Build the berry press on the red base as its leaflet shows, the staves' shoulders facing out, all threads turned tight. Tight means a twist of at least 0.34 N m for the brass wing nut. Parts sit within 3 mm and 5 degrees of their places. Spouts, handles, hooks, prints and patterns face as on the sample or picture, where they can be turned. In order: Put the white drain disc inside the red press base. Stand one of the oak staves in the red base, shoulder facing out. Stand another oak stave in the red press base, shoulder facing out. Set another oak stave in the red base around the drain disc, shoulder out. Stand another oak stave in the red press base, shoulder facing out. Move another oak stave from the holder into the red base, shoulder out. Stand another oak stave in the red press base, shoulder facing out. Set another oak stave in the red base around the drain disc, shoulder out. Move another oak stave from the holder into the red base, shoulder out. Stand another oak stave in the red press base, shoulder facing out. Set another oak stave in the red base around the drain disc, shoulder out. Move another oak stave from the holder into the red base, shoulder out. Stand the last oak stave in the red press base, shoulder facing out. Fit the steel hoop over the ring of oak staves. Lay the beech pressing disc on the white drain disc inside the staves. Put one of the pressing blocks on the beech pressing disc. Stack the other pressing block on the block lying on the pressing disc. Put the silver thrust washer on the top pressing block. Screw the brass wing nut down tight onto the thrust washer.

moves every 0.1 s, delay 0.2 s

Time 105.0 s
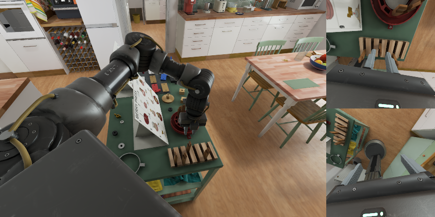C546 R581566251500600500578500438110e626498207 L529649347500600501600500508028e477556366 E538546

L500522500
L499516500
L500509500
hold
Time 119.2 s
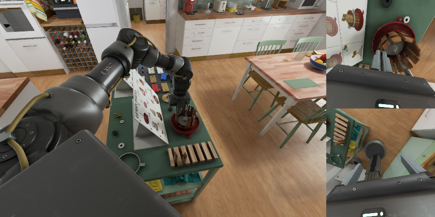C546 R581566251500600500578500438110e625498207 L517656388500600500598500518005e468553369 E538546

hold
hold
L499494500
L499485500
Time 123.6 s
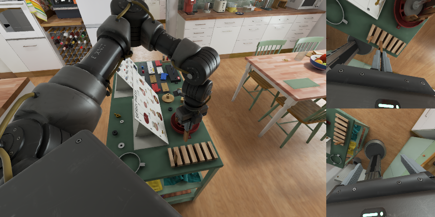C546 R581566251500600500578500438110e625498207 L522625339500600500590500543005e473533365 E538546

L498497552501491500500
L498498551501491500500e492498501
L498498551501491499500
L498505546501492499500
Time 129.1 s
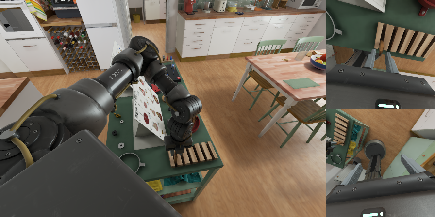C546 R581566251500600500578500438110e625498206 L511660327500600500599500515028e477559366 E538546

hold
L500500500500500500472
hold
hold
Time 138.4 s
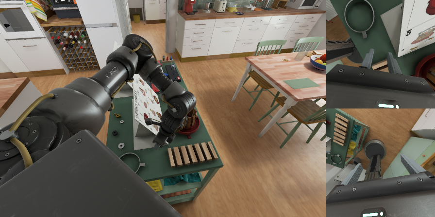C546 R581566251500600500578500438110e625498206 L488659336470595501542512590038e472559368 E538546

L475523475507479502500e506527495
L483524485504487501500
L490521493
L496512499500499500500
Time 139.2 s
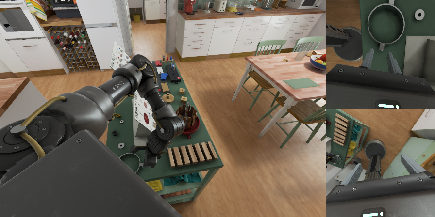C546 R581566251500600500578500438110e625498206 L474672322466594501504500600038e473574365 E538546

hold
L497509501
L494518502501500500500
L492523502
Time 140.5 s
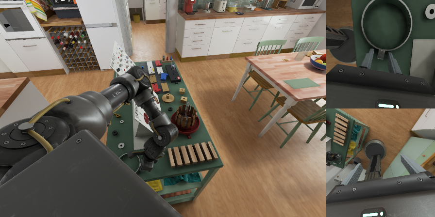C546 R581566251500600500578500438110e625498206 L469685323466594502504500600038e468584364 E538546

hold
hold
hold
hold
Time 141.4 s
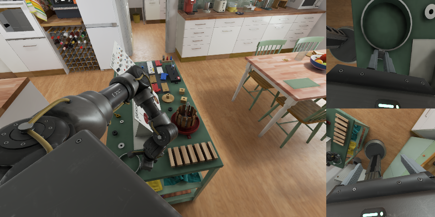C546 R581566251500600500578500438110e625498206 L470683323467594502504500600016e468583364 E538546

L530462491500510499500e542467494
L541467487499513499500e554464487
L545471485499514499500e554465483
L547471485499515498500e549469478
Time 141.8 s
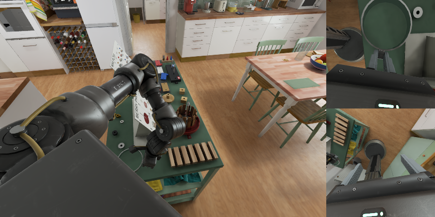C546 R581565251500600500578500438110e625497206 L477668321468595504512500599016e478571364 E538546

Re500500501 L546471485499515498500e547462474
L545471485499515499500e544458471
L545472486500515499500
L547472485500515499500
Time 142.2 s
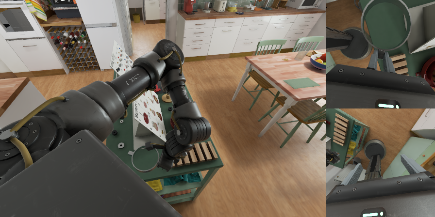C546 R581565251500600500578500438110e625497206 L496655315472596509533501594016e499556355 E538546

L547471485500515499500e528465469
L547471485500515499500e527459464
L546471488500516499500e521463466
L547471491501516500500e516471471
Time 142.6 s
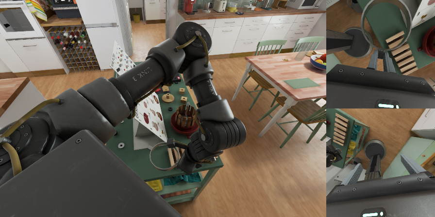C546 R581565251500600500578500438110e625498206 L513645309476596514551500586016e513541343 E538546

L547474503501518500500e510476476
L545478517501519500500e505479482
L537484533502519500500
L528491546502517500500
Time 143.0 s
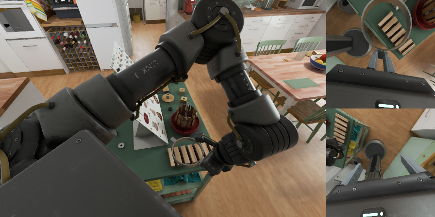C546 R581565251500600500578500438110e625498207 L536632306481596520573500569016e521527331 E538546

L520497554502515500500
L514501556502513501500
L511502557503513501500
L510502557503513501500
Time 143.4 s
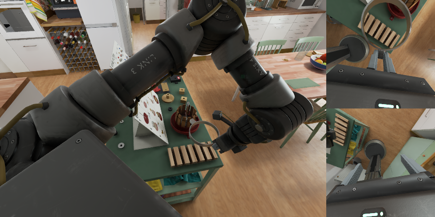C546 R581565251500600500578500438110e625498206 L549627323487596526588499548016e518523332 E538546

L504501557503512501500
L497500555503511501500e483507521
L485498553503509501500e475507527
L475497548502506501500e470503527
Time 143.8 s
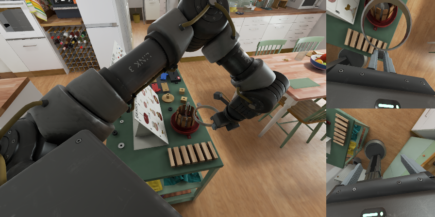C546 R581565251500600500578500438110e625498206 L554628346491595530595499530016e513525338 E538546

L468495539502504501500e466502527
L466494529e465501525
L470494519e470497518
L476495512501500500500
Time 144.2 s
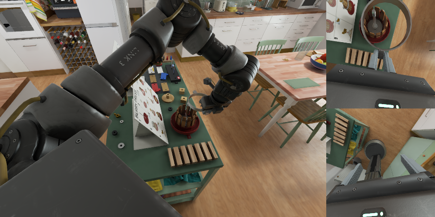C546 R581565251500600500578500438110e625498206 L547627364494594533598500520016e500526349 E538546

L484496508
L492497504
L497498502501500501500
hold
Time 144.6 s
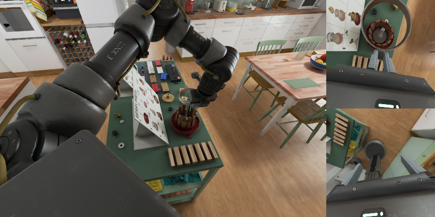C546 R581565251500600500578500438110e625498206 L535625372494594534598499518016e490525356 E538546

L499499500
hold
hold
hold
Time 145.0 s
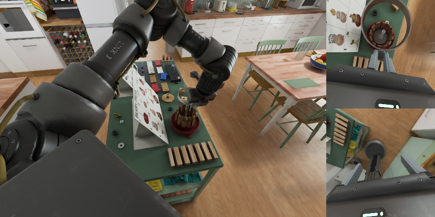C546 R581565251500600500578500438110e625498206 L534625373493594534598500518016e489525356 E538546

hold
L500509499
L501520499e503519505
L500530499e503530508
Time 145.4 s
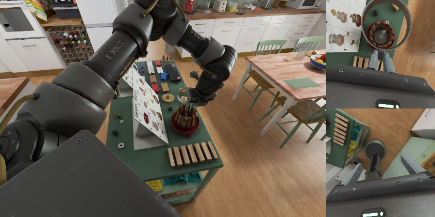C546 R581565251500600500578500438110e625498206 L534625373494594534598500518016e489525356 E538546

L500534500
L500537500
L500535500
L500529499e501530504
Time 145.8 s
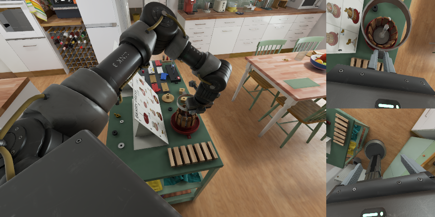C546 R581565251500600500578500438110e625498206 L534639373493594534598500518016e491536358 E538546

L500521500
L499514500
L499510500501501500500
L500509500
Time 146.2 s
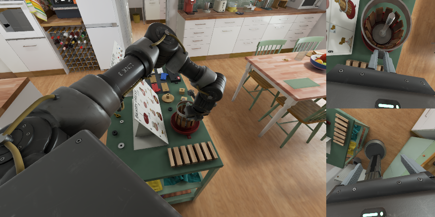C546 R581566251500600500578500438110e625498206 L534650373493594534598500519016e492548360 E538546

L500509499501500500500
L500511499
L500511500
L500506500
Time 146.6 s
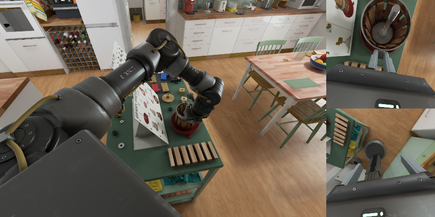C546 R581566251500600500578500438110e625498206 L534655373494594534598500518016e493551360 E538546

L500501500
hold
hold
L500500500500500500534
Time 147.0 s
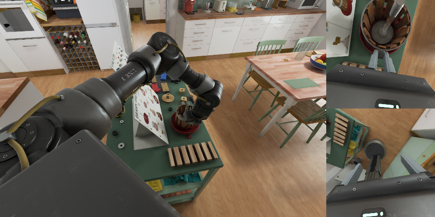C546 R581566251500600500578500438110e625498206 L534657373494594534598500518016e493554359 E538546

hold
hold
hold
hold
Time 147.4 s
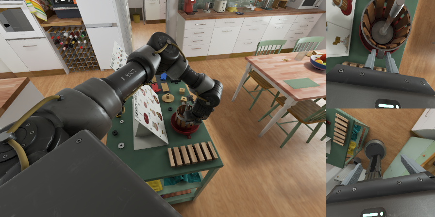C546 R581566251500600500578500438110e625498206 L534657373494594534598500518035e493554360 E538546

hold
L500498499
L500490496
L501481494
L499471498501502500500
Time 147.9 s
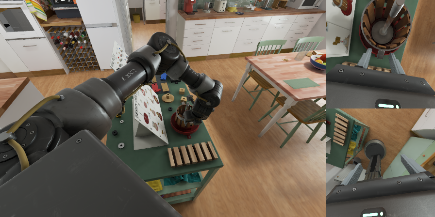C546 R581566251500600500578500438110e625498206 L534657373494594534598500518050e493554359 E538546

L497464505501505499500
L493463520502510498500
L488466533504513498500
L486468541505514498500
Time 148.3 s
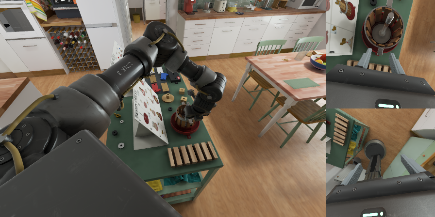C546 R581566251500600500578500438110e625498207 L534646373496593535599499514050e490545361 E538546

L486470542505514499500e458486511
L485473544504511499500
L485479546503507499500
L484488548
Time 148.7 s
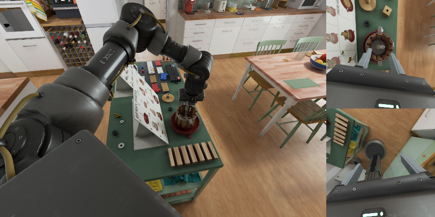C546 R581565251500600500578500438110e625498206 L529632388506591541600496494050e474536365 E538546

L483497548500499500500e482512506
L482507548498495501500e492519505
L481516547497493501500e501520503
L481523543499497500500e499521503
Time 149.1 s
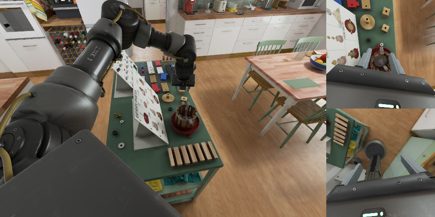C546 R581565251500600500578500438110e625498207 L522626408509590543599496489050e462537368 E538546

L481528539502503499500e491529505
L479533534505509499500e482531505
L477537529508515499500e473530504
L478539525510520498500e466533502
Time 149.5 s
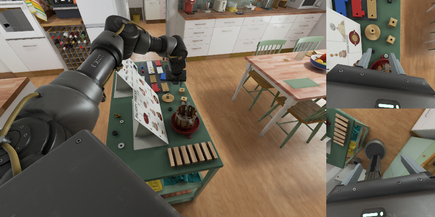C546 R581566251500600500578500438110e625498206 L514635427507591541600496492050e461547369 E538546

L479541522511521498500
L484540520511518499500
L491538516509513499500
L499531511505508499500
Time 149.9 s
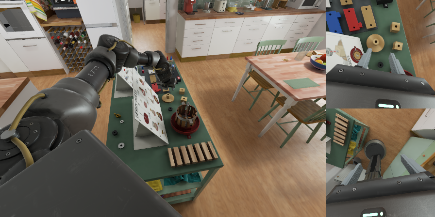C546 R581565251500600500578500438110e625498206 L505651438520585549594497467050e450561370 E538546

L503523507
L504512502
hold
hold
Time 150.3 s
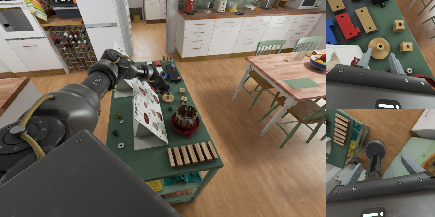C546 R581566251500600500578500438110e625498206 L502664444527581553589500455050e450572369 E538546

hold
hold
L501500500
L502503502
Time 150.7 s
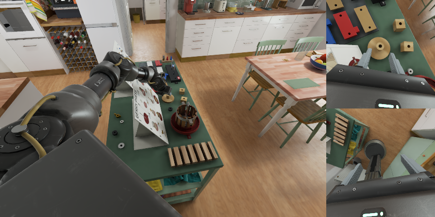C546 R581566251500600500578500438110e625498206 L503666444527581553589500455050e451573369 E538546

L503508506
L504513509
L504515511500501500500
L505516512
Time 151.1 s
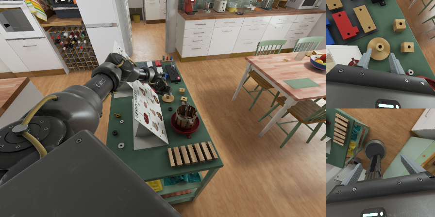C546 R581566251500600500578500438110e625498206 L503667446527581553589500455050e453574369 E538546

L505516512
L501517510
L499513508e532537477
L503505504e523529481
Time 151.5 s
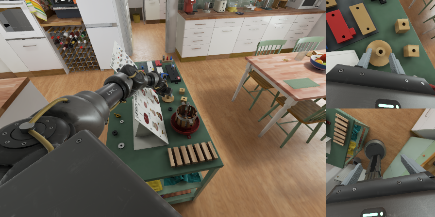C546 R581566251500600500578500438110e625498206 L505674450527581552589499454050e464585364 E538546

L506498502501501500500
hold
hold
hold
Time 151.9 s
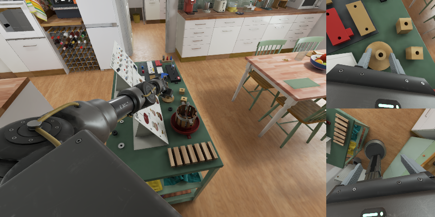C546 R581566251500600500578500438110e625498206 L506677452528581552588500453050e473597357 E538546

L500500500500500500460
L500500500500500500460
L500499500500500500460
L500500500500500501460
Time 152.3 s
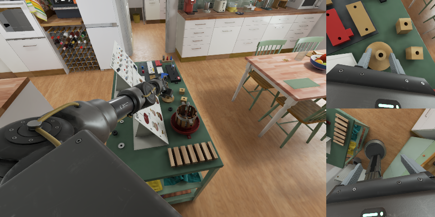C546 R581566251500600500578500438110e625498206 L506677452528581552588500453050e473597357 E538546

L500500500500500500466
L500500500500500500500
L497499502501499500500e499495503
L496495502501498500500e498488507
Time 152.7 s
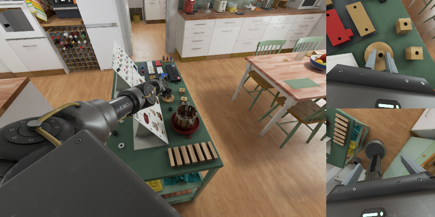C546 R581566251500600500578500438110e625498207 L506677453528581552588500453025e473597357 E538546

L500490500500500500500e492481512
L503487498e487481513
L502486498499501500500e483482512
L501482496499501500500e473477514
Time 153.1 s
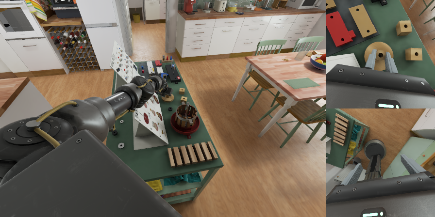C546 R581565251500600500578500438110e625498206 L506675453527580553589500454025e471593360 E538546

L502473492
L502465487500502500500
L503460477500504500500
L505459467499506500500
